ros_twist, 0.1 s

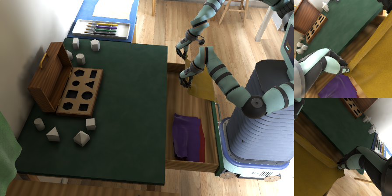R 594 -83 882, -27 0 -96, 96 0 -27, 0, tips 11 36 105, 19 41 105, 3 43 106. L 579 99 862, -28 0 -96, -96 0 28, 0, tips 13 -31 105, 18 -43 106, 4 -43 107. Base. Camera 772 945 1728, 0 -65 -76, -100 -6 5

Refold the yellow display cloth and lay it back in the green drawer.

right_twist: {linear: {x: 0.102, y: 0.001, z: -0.048}, angular: {x: 0.00, y: 0.00, z: 0.00}}
right_gripper: {position: 0.000}
right_thumb: {thumb_x: 0.000, thumb_y: 0.000, thumb_z: 0.000}
right_index: {index_x: 0.000, index_y: 0.000, index_z: 0.000}
right_middle: {middle_x: 0.000, middle_y: 0.000, middle_z: 0.000}
left_twist: {linear: {x: 0.104, y: -0.001, z: -0.050}, angular: {x: 0.00, y: 0.00, z: 0.00}}
left_gripper: {position: 0.000}
left_thumb: {thumb_x: 0.000, thumb_y: 0.000, thumb_z: 0.000}
left_index: {index_x: 0.000, index_y: 0.000, index_z: 0.000}
left_middle: {middle_x: 0.000, middle_y: 0.000, middle_z: 0.000}
cmd_vel: {linear: {x: 0.000, y: 0.000}, angular: {z: 0.00}}
